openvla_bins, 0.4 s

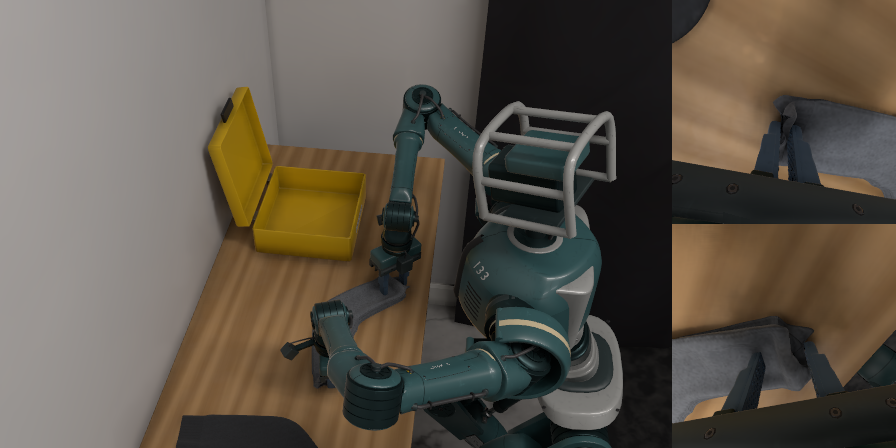R 133 140 1833, 0 74 67, 84 -36 40, 44. L -8 321 1640, 2 70 72, -4 -72 70, 10. Base. Camera 1355, -3 -74 -67

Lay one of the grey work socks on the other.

120 131 125 129 128 128 55 128 127 130 127 129 127 11 128 128 128
